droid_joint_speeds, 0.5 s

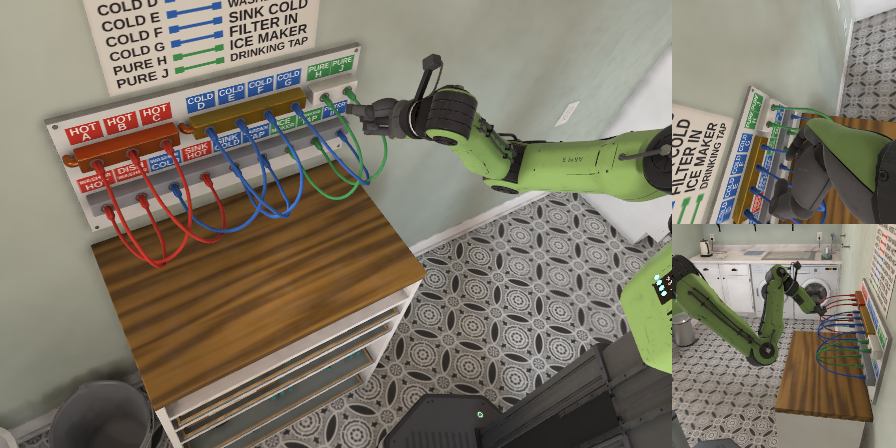R joints 19 37 127 -113 166, 512 -415 1285, 91 -27 -31, -41 -62 -67, 17, tips 17 24 106, 17 69 108, 6 43 74, -10 40 66. Torso joints 920. Base. Camera 626 296 1904, -11 -59 -80, -99 1 13

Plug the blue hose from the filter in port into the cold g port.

[-0.05, 0.01, 0.12, 0.00, 0.06, 0.82, 0.000, 0.000, 0.000, 0.000, 0.000, 0.000, 0.000, 0.000, 0.000, 0.000, 0.000, 0.000, 0.000, 0.000, 0.000, 0.000]
